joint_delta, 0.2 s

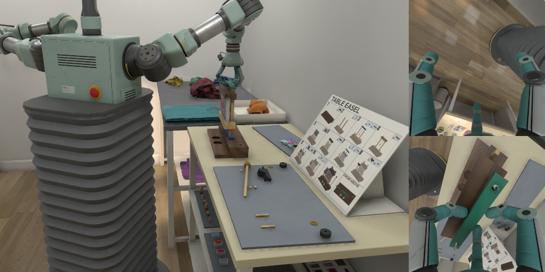R joints -41 133 30 99 142 -80 118, 483 -371 272, 2 -1 -100, 41 -91 1, 35, tips 0 -27 132, 21 13 132, -21 13 131. L joints 107 76 -86 132 -119 128 -78, 322 351 281, -1 0 -100, 0 -100 0, 142, tips 0 82 146, 72 -41 146, -72 -41 146. Torso joints 392. Base. Camera -999 -752 571, 89 30 -33, 33 -94 2

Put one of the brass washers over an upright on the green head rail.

R501500500502499501501502t500501501i501501501m498501501 Lt500500501i499500500m500500500 B500500500
